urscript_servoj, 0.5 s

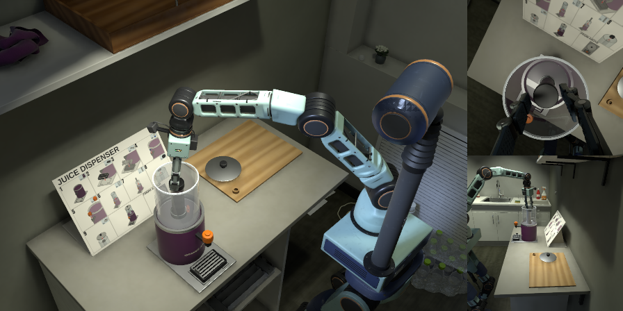R joints -53 36 -20 64 14 75 -12, 491 417 1151, 9 10 -99, 73 -68 0, 56. Torso joints 395. Base. Camera -401 1051 2245, 52 -52 -68, -69 -72 2
servoj([-0.9257, 0.6221, -0.3495, 1.1173, 0.2359, 1.3010, -0.2174])
rq_move(152)
set_torso([0.395])
set_base([0.000, 0.000, 0.0000])

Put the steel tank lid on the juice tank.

servoj([-0.8425, 0.5788, -0.3525, 1.0188, 0.2261, 1.4389, -0.2542])
